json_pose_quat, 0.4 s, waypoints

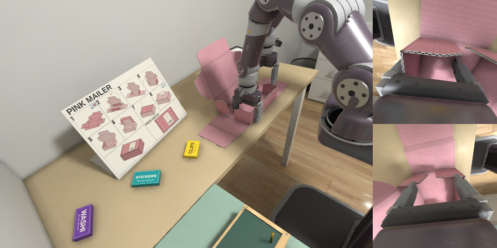R 459 -112 94, -1 -1 -100, -100 -5 1, 93. L 419 65 15, -1 0 -100, 100 3 -1, 94. Base. Camera 12 692 605, 62 -46 -64, -68 -72 -15
{"right": {"position": [0.459, -0.112, 0.094], "rotation": [0.005, 0.723, -0.690, -0.001], "gripper": 0.093}, "left": {"position": [0.419, 0.065, 0.015], "rotation": [0.003, -0.695, -0.719, 0.004], "gripper": 0.094}, "base": [0.000, 0.000, 0.000]}

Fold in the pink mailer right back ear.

{"right": {"position": [0.457, -0.113, 0.078], "rotation": [0.006, 0.724, -0.690, -0.006], "gripper": 0.094}, "left": {"position": [0.416, 0.067, 0.002], "rotation": [0.026, -0.698, -0.716, 0.025]}}
